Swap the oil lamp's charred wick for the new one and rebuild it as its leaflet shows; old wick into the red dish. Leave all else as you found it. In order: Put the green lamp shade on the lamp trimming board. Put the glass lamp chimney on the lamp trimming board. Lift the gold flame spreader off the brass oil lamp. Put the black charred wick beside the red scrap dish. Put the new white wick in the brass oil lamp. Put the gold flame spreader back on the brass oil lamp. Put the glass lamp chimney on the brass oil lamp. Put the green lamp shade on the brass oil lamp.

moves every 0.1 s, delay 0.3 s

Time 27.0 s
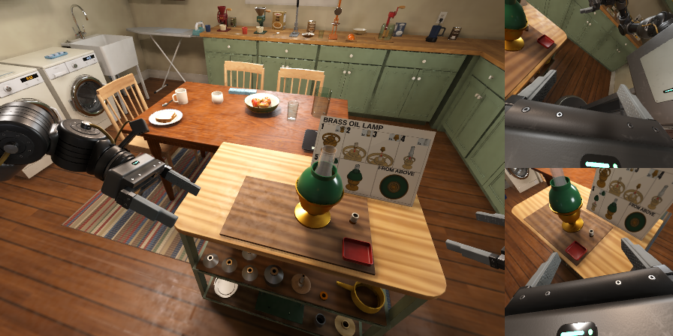C541 R618612325462554575584486552110e647599217 L469584319586543473490462408110e365576297

hold
L504501503501498500500
L510503507501496501500
L520505513503492502500
L529508520504488503500
L536511526505485504500
L541512529506483504500
L544512531507481504500
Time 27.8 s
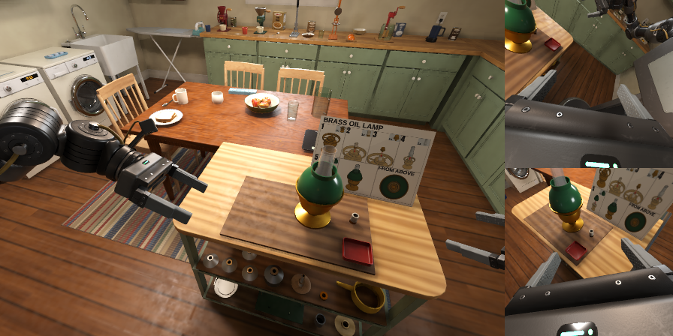C541 R618612325462554575584486552110e647599217 L475585323587545481498465406110e368577299

L544512532507480504500
L544512532507480504500
L543512531507480505500
L543512531507481505500
L543512531507481505500
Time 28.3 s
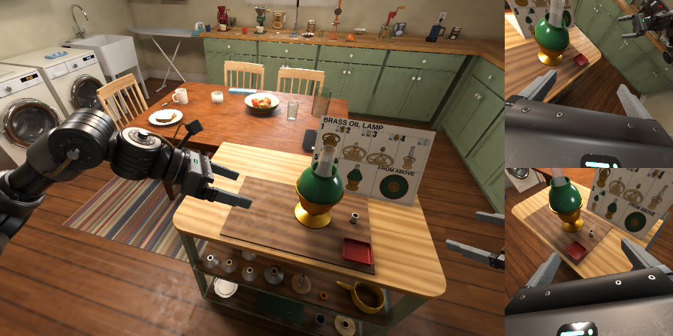C541 R618612325462554575584486552110e647599217 L499592340584552516532477408110e388582313

L543513532507481504500
L543514533508481504500
L543516534507482504500
L544517534506484504500
L543519534505487503500
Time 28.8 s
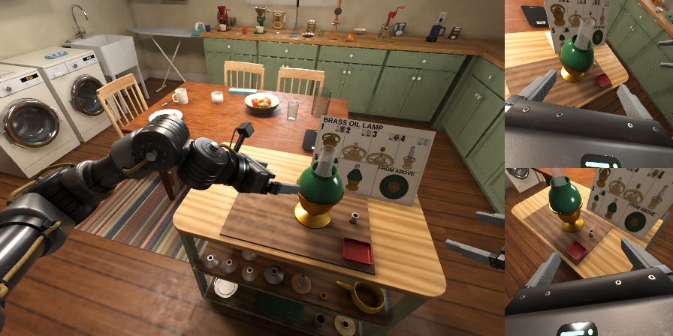C541 R618612325462554575584486552110e647599217 L521599356569554548562490422110e415583323

L541521534504490502500
L538522533503493502500
L533521530502496501500
L525517523501498500500
L517513516
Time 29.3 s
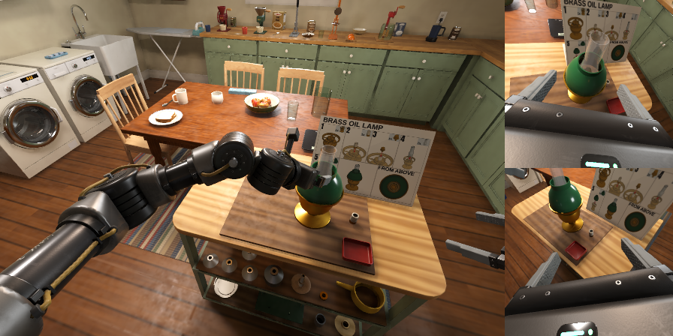C541 R618612325462554575584486552110e647599217 L543609374554554565577499436110e441585324

L510507509
hold
L500500501
hold
hold
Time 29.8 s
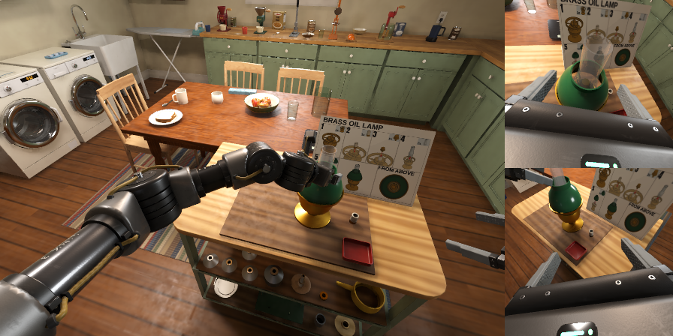C541 R618612325462554575584486552110e647599217 L551615381553553566578500437110e449585323

L504504505
L508508510
L513513515
L514516517
L512515514
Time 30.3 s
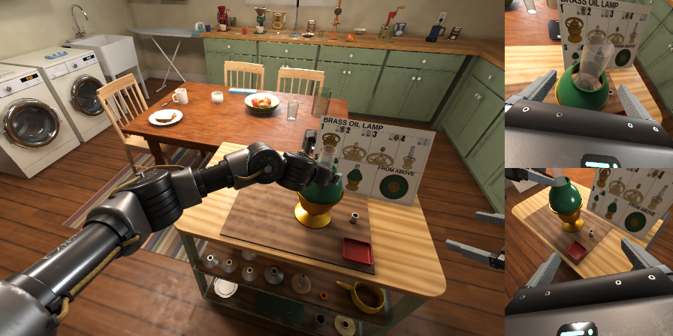C541 R618612325462554575584486552110e647599217 L552616382553553566578500437110e450585323

L508512510
L503507505
hold
hold
L499499500500500500468
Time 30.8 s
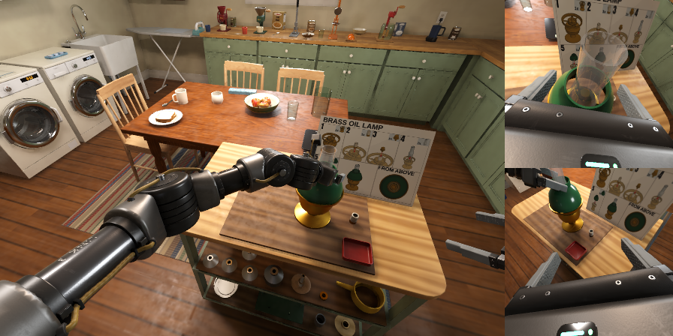C541 R618612325462554575584486552110e647599217 L558623389553553566578500437110e460584321

hold
hold
L500500500
hold
hold
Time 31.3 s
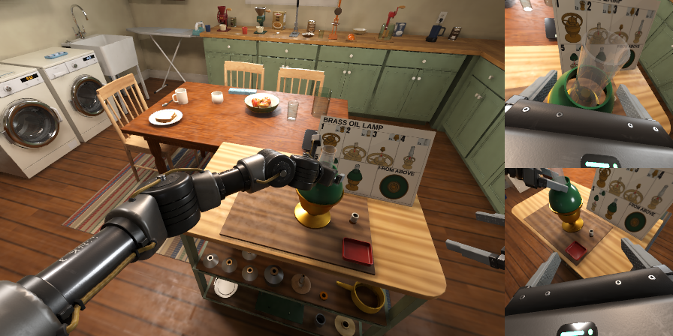C541 R618612325462554575584486552110e647599217 L558623389553553566578500437093e460584321

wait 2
L500492500500500500490
L500483500500500500490
L500470500501499500490
L499461500
L500450499500500500500
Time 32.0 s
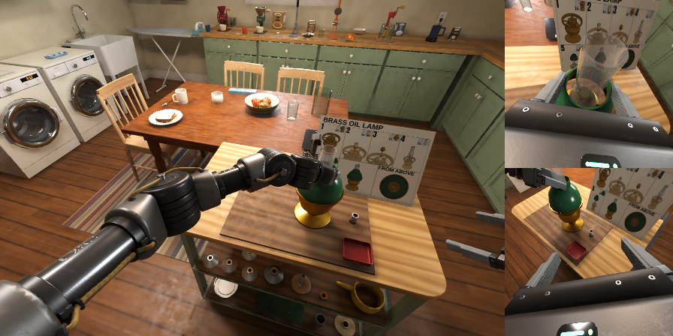C541 R618612324462554575584486552110e647599217 L558620389553553566578500437080e460583321

L500444500
L500442499
L497442499
L487444499500499500500
L475450499500498500500
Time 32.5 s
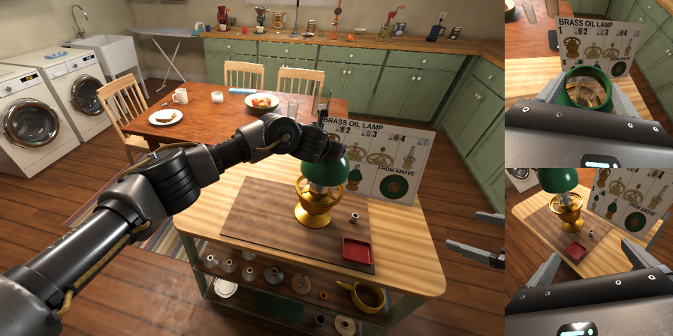C541 R618612325462554575584486552110e647599217 L558596389553553566578500438079e460570324

L459468498500497499500
L446486498500496499500
L440503498500496500500
L440512498500495500500
L445522497500495500500e456526499
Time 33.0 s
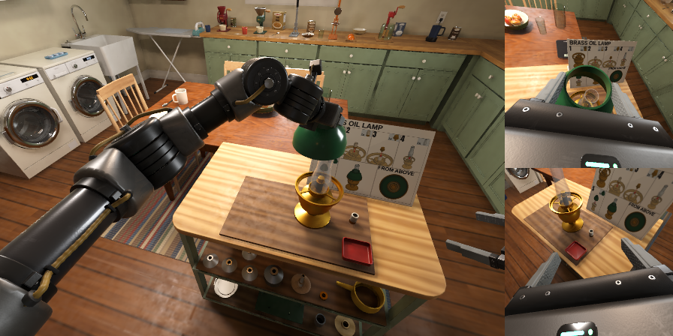C541 R618612325462554575584486552110e647599217 L543575388550553568581500441079e450561328

L449529497500496500500e455531496
L456539498500497501500e460535492
L464547498500497500500e462536489
L475553499e469538486
L485557499500499500500e477540484
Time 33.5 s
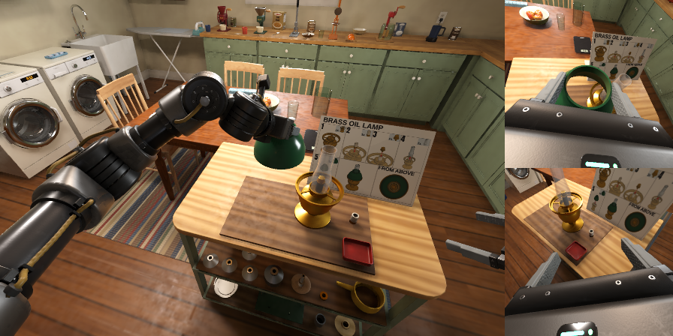C541 R618612325462554575584486552110e647599217 L515587387545553572585500447079e427574327

L493559499e484537484
L497558498500499500500
L498558499
L499559499
L498559499
